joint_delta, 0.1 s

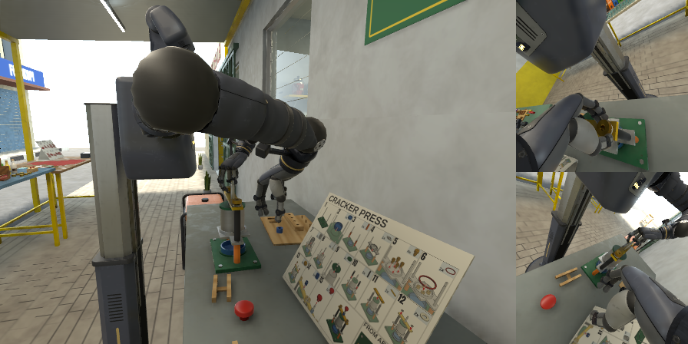R joints 104 82 -114 125 -58 70 100, 317 -265 252, 0 0 -100, -39 92 0, 43, tips 14 18 124, 24 76 126, 6 76 125, -10 40 66, -21 39 60. L joints 102 48 -118 134 121 -56 -76, 250 119 232, 0 0 -100, 81 59 0, 26, tips 16 -26 124, 24 -66 125, 6 -68 125, -10 -41 66, -21 -39 59. Torso joints 842. Base. Camera 162 -871 466, 20 97 -17, 98 -20 1

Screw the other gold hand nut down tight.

R502503501501501503500501t500500500i500500500m501501500r500500500l501500500 L481398538452535368322484t500484496i499507498m499506498r500500497l501500497 T498
